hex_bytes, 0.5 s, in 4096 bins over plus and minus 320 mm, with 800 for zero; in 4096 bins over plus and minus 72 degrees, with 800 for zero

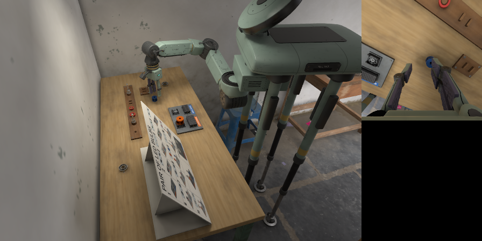R -160 698 1063, 1 100 -1, -71 1 70, 46. Base. Camera 1657, -2 65 76, 100 3 0

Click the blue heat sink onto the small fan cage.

7DF88C84A7FF8018059E9800800800
